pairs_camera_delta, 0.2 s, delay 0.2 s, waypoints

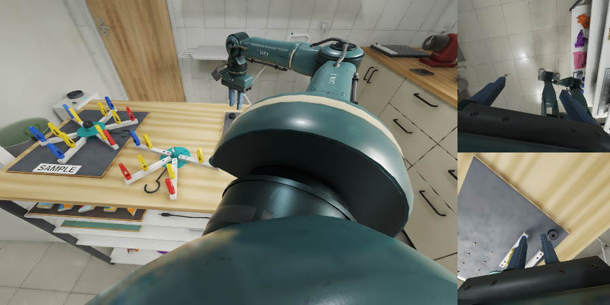R 28 -191 687, -1 70 71, -73 -49 47, 28. L -374 390 24, 0 71 71, 43 -64 64, 110. Base. Head -65 45. Camera 458, 0 -71 -70

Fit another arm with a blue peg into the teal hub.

R: position x=+81 y=-49 z=+25 rotation rx=-0.2 ry=+24.4 rz=+24.5 | L: position x=-1 y=+0 z=+0 rotation rx=-0.2 ry=+0.0 rz=+0.0 | base forward=-1 left=+0 turn_left=+0.0 | head pan=+0.2 tilt=+0.0
